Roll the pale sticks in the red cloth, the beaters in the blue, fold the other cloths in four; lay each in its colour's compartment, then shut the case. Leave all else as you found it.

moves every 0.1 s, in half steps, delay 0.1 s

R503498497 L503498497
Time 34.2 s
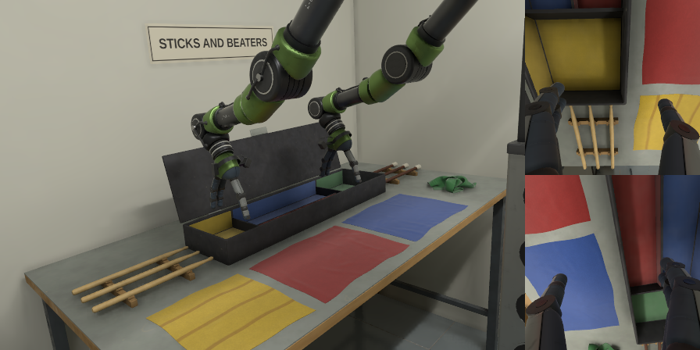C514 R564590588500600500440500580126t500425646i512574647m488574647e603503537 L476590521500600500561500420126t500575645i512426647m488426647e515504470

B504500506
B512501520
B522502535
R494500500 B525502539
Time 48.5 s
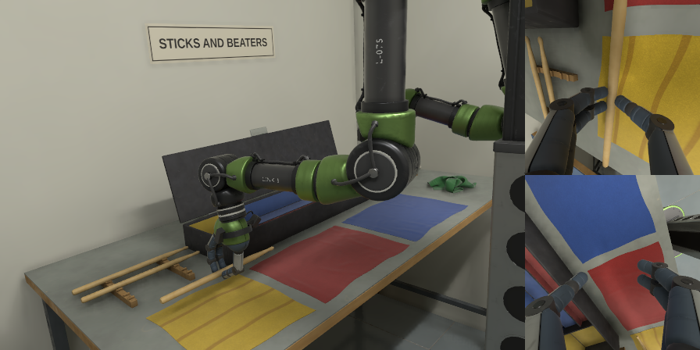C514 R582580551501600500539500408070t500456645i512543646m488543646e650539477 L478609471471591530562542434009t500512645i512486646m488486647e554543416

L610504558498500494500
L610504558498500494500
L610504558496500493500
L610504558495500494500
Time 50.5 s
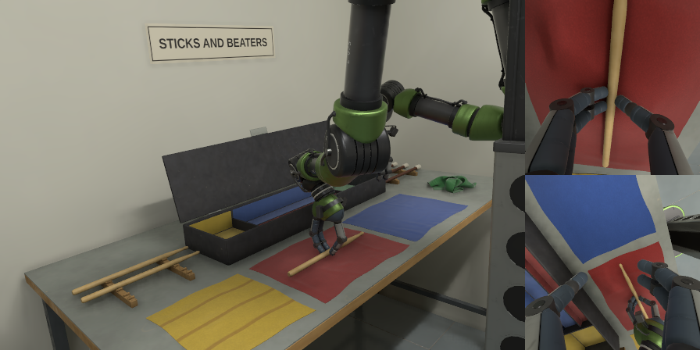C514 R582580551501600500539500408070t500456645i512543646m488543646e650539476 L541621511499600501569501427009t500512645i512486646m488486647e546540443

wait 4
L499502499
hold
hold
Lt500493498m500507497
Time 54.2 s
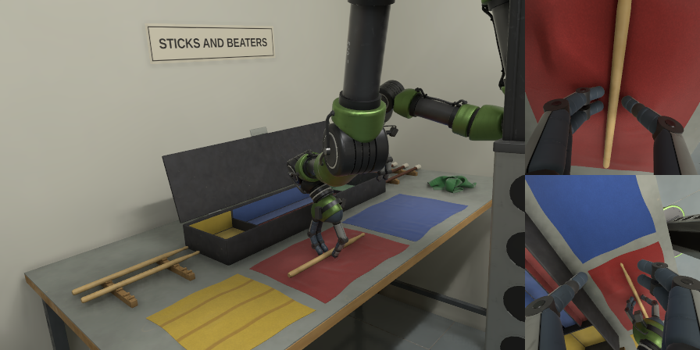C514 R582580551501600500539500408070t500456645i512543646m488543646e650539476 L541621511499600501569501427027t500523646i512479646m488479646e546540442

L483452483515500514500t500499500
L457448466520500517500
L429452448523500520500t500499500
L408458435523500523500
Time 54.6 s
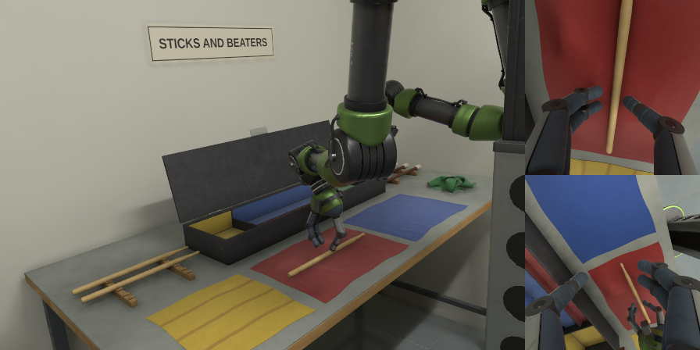C514 R582580551500600500539500408070t500456645i512543646m488543646e650539476 L536613508491599510568513428028t500523646i512478646m488479646e548542430

L396460431523500523500
L392464433521500521500
L388470437520500520500
L383476441516500518500
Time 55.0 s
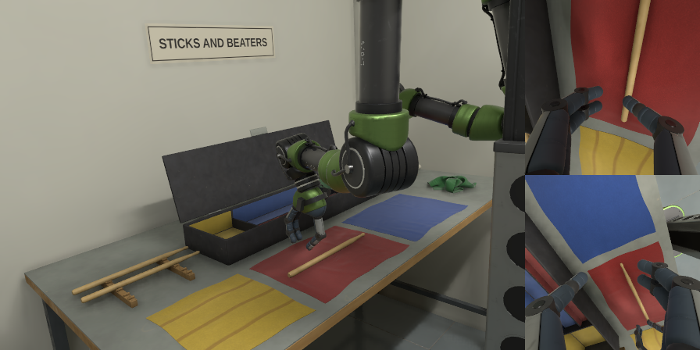C514 R582580551501600500539500408070t500456645i512543646m488543646e650539476 L521607498481596521566529430028t500523646i512478646m488479646e551543419

L379480444513500515500
L376486447508500512500
L373488450506500510500
L371492451505500509500
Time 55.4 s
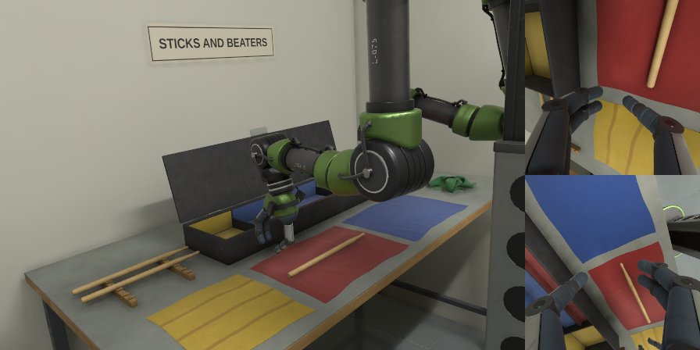C514 R582580551500600500539500408070t500456645i512543646m488543646e650539476 L500604489473592530563540433028t500523646i512478646m488479646e554543414

L370492452507500507500
L370492452507498507500
L368492451505498509500
L370490452505498509500
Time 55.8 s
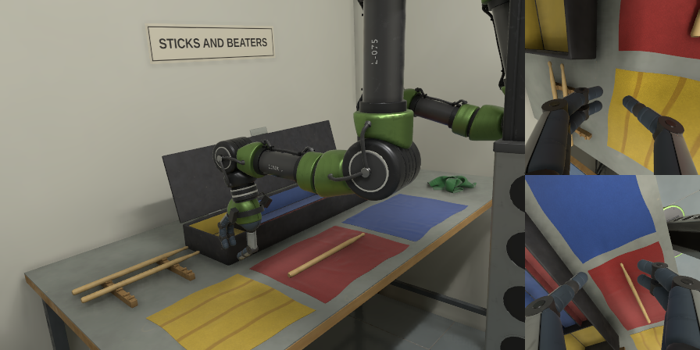C514 R582580551501600500539500408070t500456645i512543646m488543646e650539476 L478602481470589534561545435028t500523646i512478646m488479646e551543419

L371492454505500509500
L373496463505500506500
L378502477505500506500
L390510499504500504500
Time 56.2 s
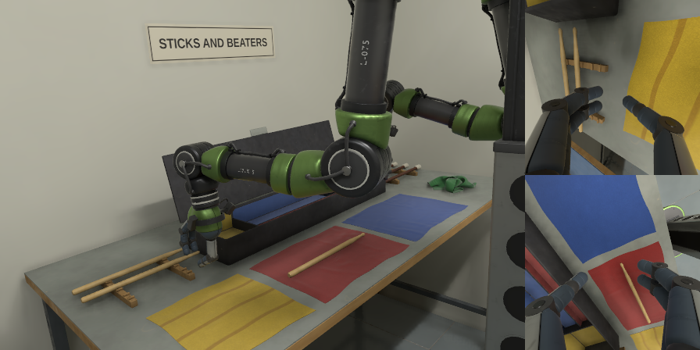C514 R581580551501600500539500408070t500456645i512543646m488543646e650539476 L456601473466587537559550437028t500523646i512478646m488479646e541542424

L402516520502500506500
L420522536
L432526547501498504500
L443528553
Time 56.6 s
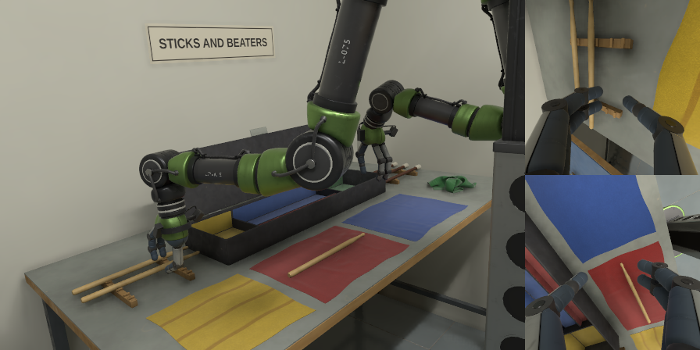C514 R581580551501600500539500408070t500456645i512543646m488543646e650539476 L438604475464585539558553438028t500523646i512478646m488479646e526539430

L447528555
L456524550501500501500
L465518539
L480510523
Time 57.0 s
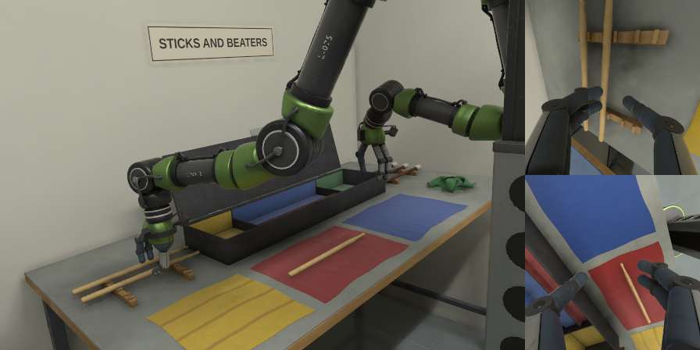C514 R581580551501600500539500408070t500456645i512543646m488543646e650539476 L427610485463584539558554438028t500523646i512478646m488479646e512532438

hold
hold
hold
hold
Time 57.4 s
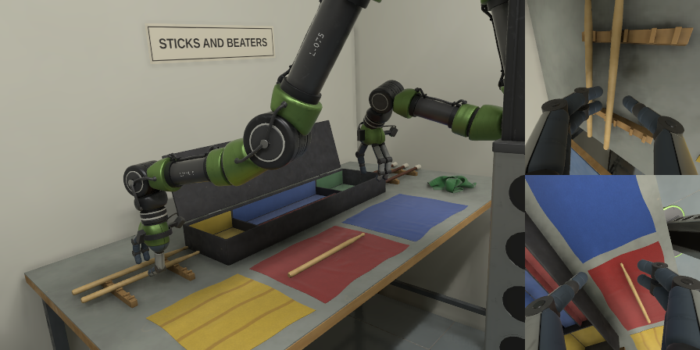C514 R581580550501600500539500408070t500456645i512543646m488543646e651539476 L425611487463584539558554439028t500523646i512478646m488479646e510531439

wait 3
L503498500
hold
hold
L497508505
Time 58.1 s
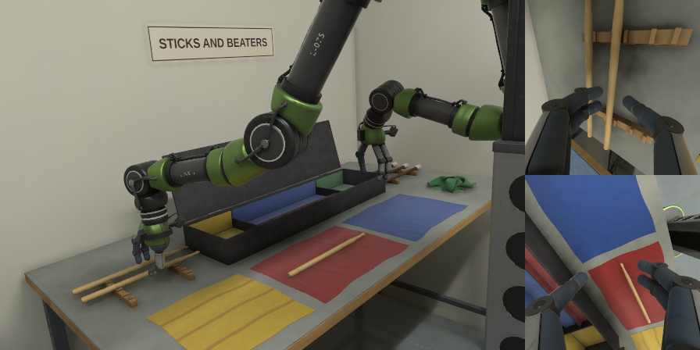C514 R581580551501600500539500408070t500456645i512543646m488543646e651539476 L425611487463584539558554439028t500523646i512478646m488479646e510531439

L492518509
L489524515
L489526515503500500500
L488526516
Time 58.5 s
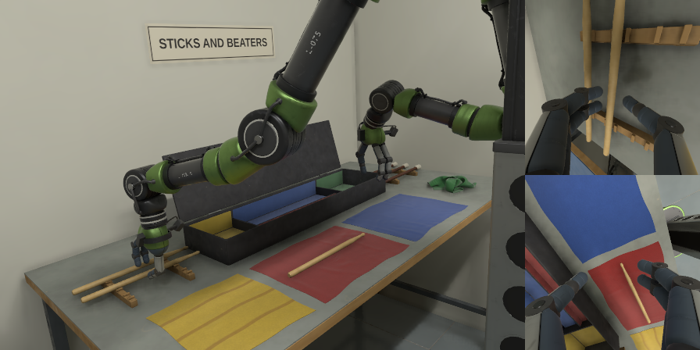C514 R581580551501600500539500408070t500456645i512543646m488543646e651539476 L423614490463584539558554439028t500523646i512478646m488479646e506529441

L491526514
L494516508
L498506504
hold
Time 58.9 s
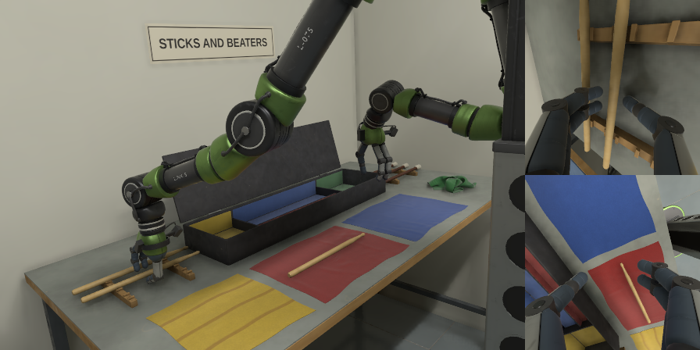C514 R581580551501600500539500408070t500456645i512543646m488543646e651539476 L422618492463584540558555439028t500523646i512478646m488479646e502526444

hold
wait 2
Lt500495500i500504500m500504500
Li500505500
Lt500494500m500504500
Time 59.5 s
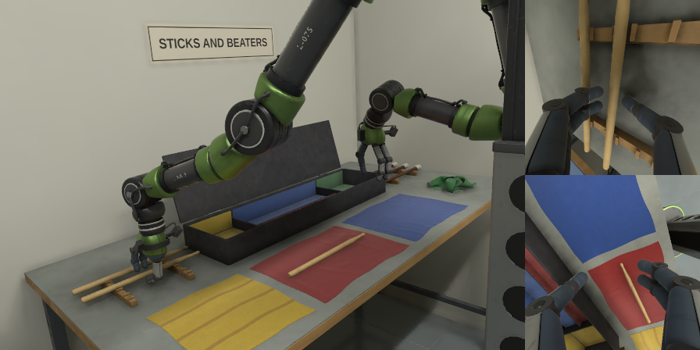C514 R581580551501600500539500408070t500456645i512543646m488543646e651539476 L422618492463584540558555439024t500521646i512480646m488480646e502525444

Lt500494500i500505500m500504500
Lt500494500i500505500m500504500
Lt500494500i500505500m500504500
Lt500500499i500505500m500504500
